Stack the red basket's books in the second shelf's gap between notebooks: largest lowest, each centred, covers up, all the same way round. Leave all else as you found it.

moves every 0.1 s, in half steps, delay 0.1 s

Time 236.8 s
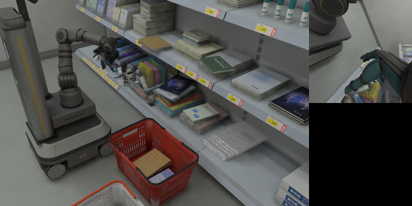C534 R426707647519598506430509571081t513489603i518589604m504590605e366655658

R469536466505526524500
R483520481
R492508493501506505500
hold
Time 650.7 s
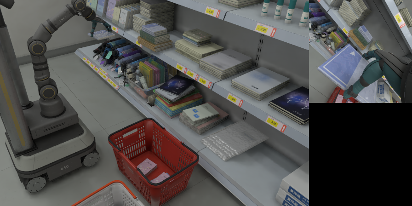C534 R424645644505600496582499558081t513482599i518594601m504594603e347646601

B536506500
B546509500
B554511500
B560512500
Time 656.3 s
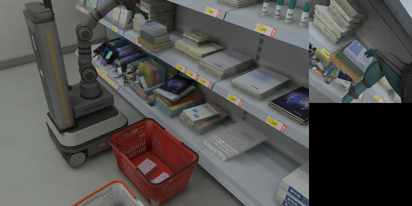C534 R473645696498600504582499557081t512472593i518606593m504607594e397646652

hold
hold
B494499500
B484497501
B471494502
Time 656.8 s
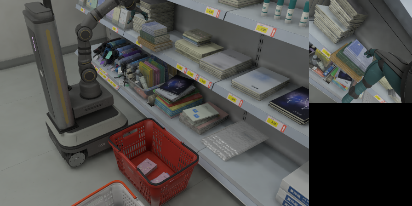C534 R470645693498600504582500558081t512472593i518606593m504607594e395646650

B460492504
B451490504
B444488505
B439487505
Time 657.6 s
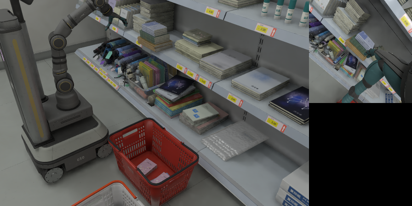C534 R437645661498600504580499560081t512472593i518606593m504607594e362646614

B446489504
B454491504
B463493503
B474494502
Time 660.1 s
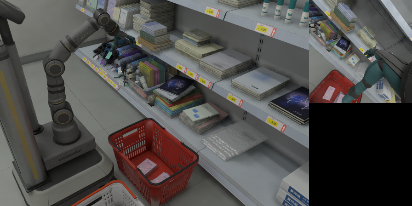C534 R463645585498600504580499560081t512472593i518606593m504607594e388646539

B499478500
hold
hold
hold
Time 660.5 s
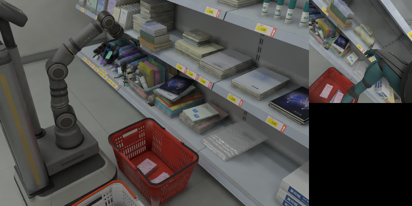C534 R465645582498600504580499561081t512472593i518606593m504607594e391646535

hold
hold
R510528488500510500500t500505503i500496503m500496503
R520558477497522501500
R530588464497534501500i500496504m500496504
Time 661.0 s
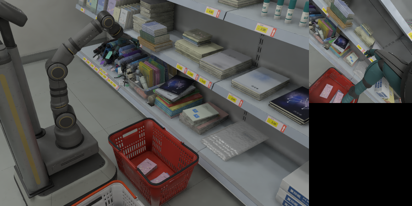C534 R466647581498600504581499559081t512474594i518604594m504605595e389646534

R535608456497542501500i500496503m500496503
R542626449497550501500i500496503m500496503
R547640442494554501500t500501502
R549648439494558501500t500502502
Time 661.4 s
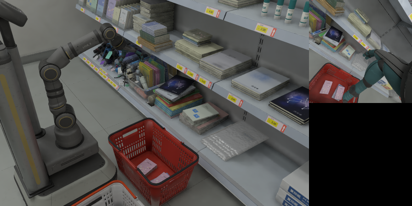C534 R471664574498600503592501538081t512478596i518600598m504600599e382646531

R550652437494560501500t500503502i500496502m500498501
R549654439496560500500t500500499i500499500m499500500
R550654437496560500500t500501500i500501500
R550654437493560500500i500502499m500501500
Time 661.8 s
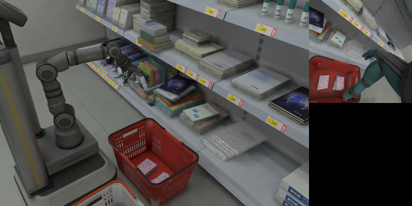C534 R479688565498600501600502506081t512480598i518597599m503599600e382646533

R550654437494560501500
R550654437494560501500
R550654437496560500500t500499500
R550654437496560500500
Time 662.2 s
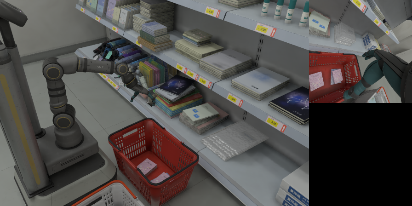C534 R488715553497600498595503470081t512480598i518599599m503600600e393646536

R549654439496560500500
R550656440496558500500
R549656441496556500500
R548658447494550498500
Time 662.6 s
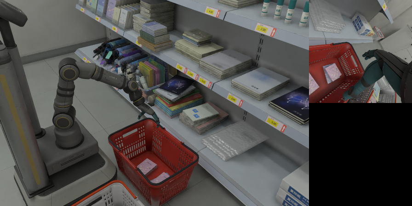C534 R495737545495600497583502444081t512480598i518599599m503600600e412650538

R546662454494544498500
R544664461494536498500
R540666466497528498500e615602528
R538668474497520498500
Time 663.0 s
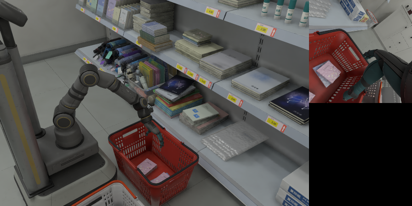C534 R502762538494600496568501427081t512480598i518599599m503600600e432663543

R535670482
R534670488497506498500
R531668492
R529656492499502497500e556636517
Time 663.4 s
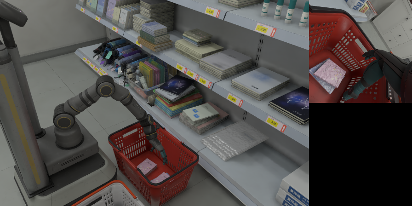C534 R508792535494600495562499422081t512480598i518599599m503600600e446683548

R525642495
R522618495499500497500
R517594499
R513560499
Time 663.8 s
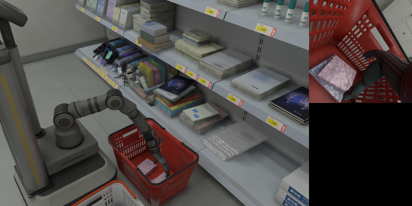C534 R511811534495600495562499421081t512480598i518599599m503600600e451702549

hold
hold
hold
hold
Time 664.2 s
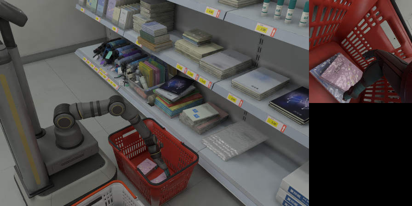C534 R512817534495600494562498422081t512480598i518599599m503600600e452706549

R500518500500494500500t500503501i500497501m500497501
R498538499500488500500t500505502i500496502
R498554499500482500500t500502501i500498501
R498556499500482500500t500505502i500498501m500498501
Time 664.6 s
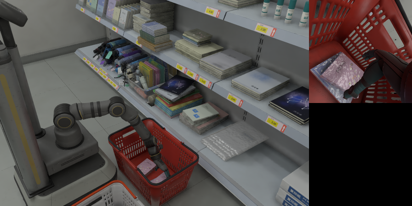C534 R512823534496600494567499426081t512483600i518596600m503597601e452709550

R499548497500486500500t501513504i499493502m500495501
R498540499t501521505i499488504m500492502
R500532500501496498500t500497499i500502499m500501500
R500528500t500488496i501507498m500505499
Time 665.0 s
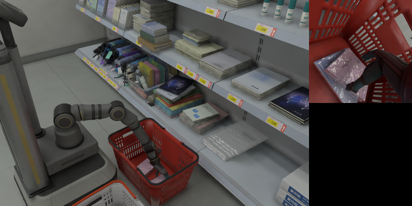C534 R512828533496600494570499429081t513496604i517588603m504592602e452716551

R500520500t500485495m500505499
Rt500491496i500503499
Rt500497499
Rt500502502i500498502m500497502
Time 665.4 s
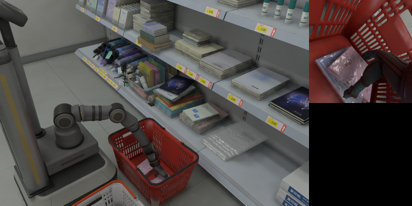C534 R512831533496600494571498429081t513481599i518596600m503596602e451718551

Rt500509505i500493505m500492504
Rt500511505i500487505m500488503
Rt500513504i500485504m500488502
Rt500506502i500494502m500489501
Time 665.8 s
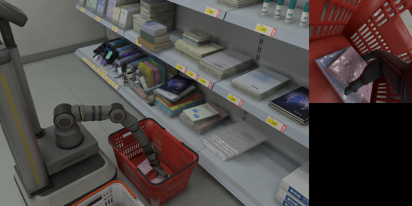C534 R512831533497600494571498429081t512487602i518587605m504586605e451718551

Rt500508502i500497501m500499500
Rt501519504i500492502m500498500
Rt501530505i499485503m500494501
Rt501531505i499482504m500491501
hold
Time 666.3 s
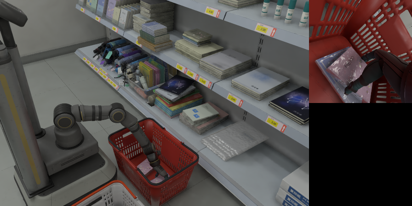C534 R512831533497600494571498429081t512488603i517586605m503585605e451718551

Rt501530504i500483503
hold
hold
R500490500
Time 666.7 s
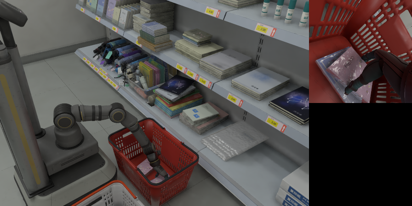C534 R512831534496600494571498429081t512489603i518586605m503586605e451718551

R497478501
R492468509e499462509
R483462523500502500500e500458514
R466470545500504500500
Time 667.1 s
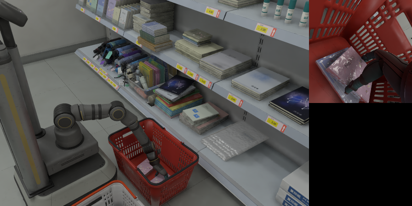C534 R511827535497600494570498429081t513490603i518587605m504586605e451713552

R451480566500506500500
R439488580500508500500
R436492585500508500500
R435494587500510500500
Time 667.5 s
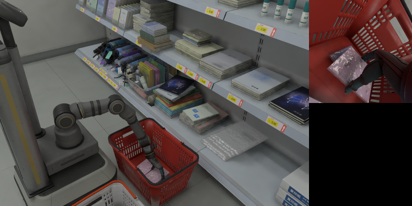C534 R502824547497600495567498426081t513490603i518587605m504586605e449708560

R432496587500510500500e480488542
R432496587499510502500e478490543
R436498585500508500500e478492538
R444508573500508500500
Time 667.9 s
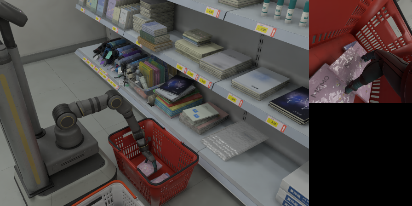C534 R491824561497600495564498423081t513490603i518587605m504586605e445706567

R455522559
R472538537
R485546519
R494544506
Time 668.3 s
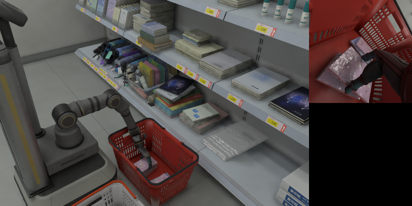C534 R487829567497600495562498422081t513490603i518587605m504586605e443711570

R499536502
R500522500
hold
R500504500
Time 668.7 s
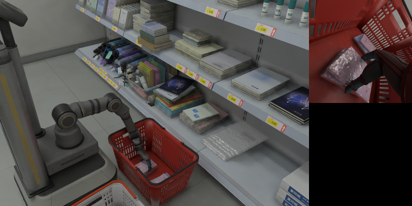C534 R486833567496600495562498422081t513490603i518587605m504586605e442715571

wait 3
Rt500514503i500491502m500495500
Rt500499500i500499500m500499500
Ri500501500m500501500
Rt500499499i500502499m500502500
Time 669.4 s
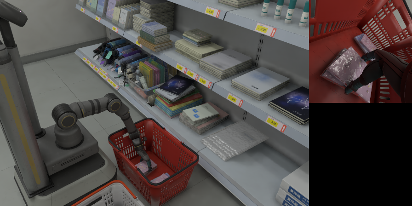C534 R486834567496600495562498422081t512488603i518588605m504587605e442716571

Rt500499499m500502500
Rt500498498i500502499m500503499
Rt500492496i500509495m500509495
Rt500494497
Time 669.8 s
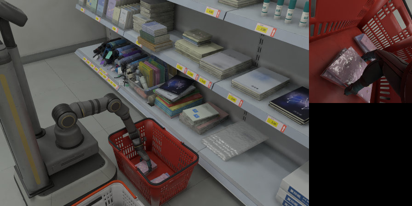C534 R486834567496600495562498422081t513485600i518592603m503592604e442716571

Rm500506497
Rm500503499
R500490500
R500476500
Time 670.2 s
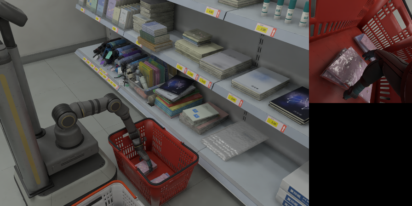C534 R486834567497600495562498422081t513481599i518598599m503598601e442715571

R500458500
R500444500
R500438500
R500440500
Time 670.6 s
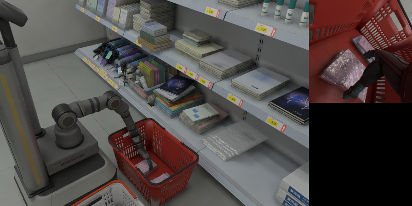C534 R486826567497600495562498422081t513481599i518598599m503598601e442708571

R500452500
R500470500
hold
hold
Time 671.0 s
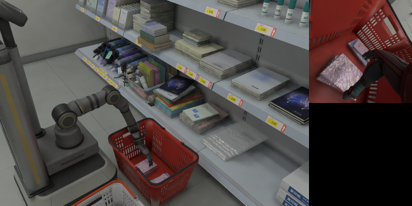C534 R486820567497600495562498422081t513481599i518598599m503598601e442702571

hold
hold
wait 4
R512498481t500499499m500501499
R528498461e517500473
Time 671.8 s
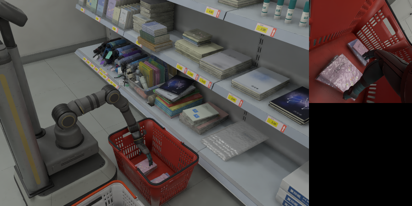C534 R487820566497600495562498422081t513480598i518598599m503599600e442702571

R548498436i500501500
R562500418
R573500404499500502500
R578500396
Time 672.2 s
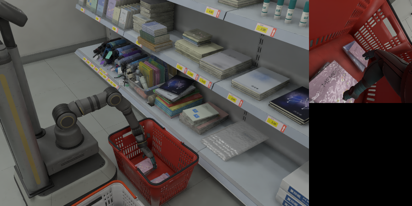C534 R497820553496600495562498422081t513480598i518599599m503599600e446703564

R580500394
R577500398
R568500408
R555498426
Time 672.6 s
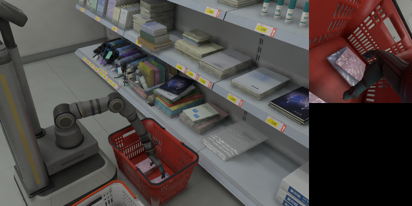C534 R508820539495600494562498422081t513480598i518599599m503599600e451707554

R534498451
R519498474
hold
hold
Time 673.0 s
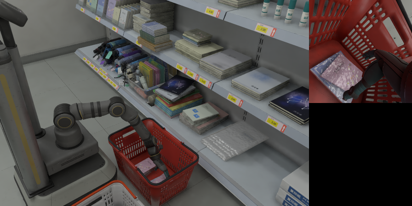C534 R512820533496600494562498422081t513480598i518599599m503599600e452708550

hold
hold
R499518502500494500500t500502501i500497501m500498501e504512498
R497538501500488500500i500495502m500499500
R497554501500484500500t500509504i499491504m500497501
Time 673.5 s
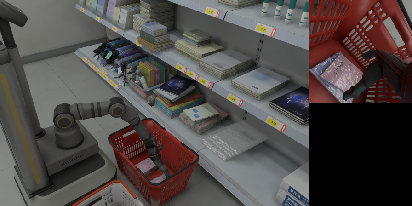C534 R512823533496600494565498424081t513482599i518595600m503598600e452710550

R497556501500484500500t500502501i499500500m500501500
R497548501500486500500t500506502i500497501m500498501
R497540501t500497499i500504498m500500501
R500532500t500501500i500499500m500499500
